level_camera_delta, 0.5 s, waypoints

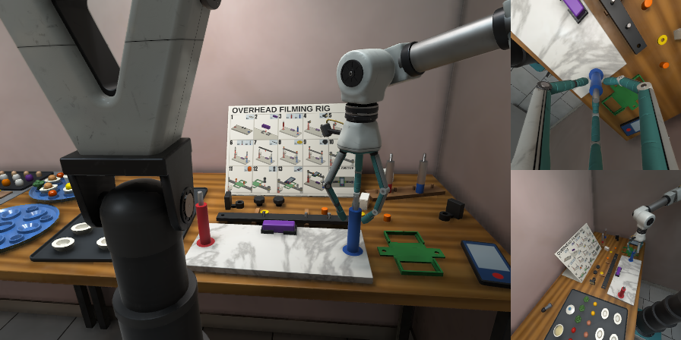R 194 344 618, 0 100 0, 98 0 18, 35, tips 0 -24 200, 21 12 199, -21 11 199. Base. Camera 1253, -2 35 93, 100 5 0

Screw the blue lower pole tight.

R500500500501367500501t500500500i499501500m501500500 B500500500
